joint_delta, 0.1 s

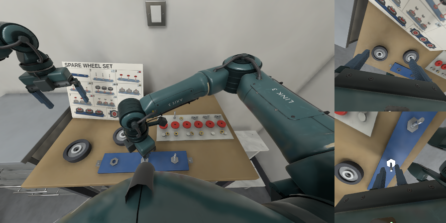R joints 93 8 -101 111 -90 78 -20, 313 42 78, -1 1 -100, -84 -54 0, 26. L joints 109 52 -101 89 -79 94 -137, 498 303 211, 0 0 -100, 13 -99 0, 110. Torso joints 404. Base. Head -10 45. Camera 109 -14 485, 70 -12 -70, -17 -99 0

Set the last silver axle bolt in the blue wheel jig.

R518551518488528518433500 L496522495504494500527500 B500500500
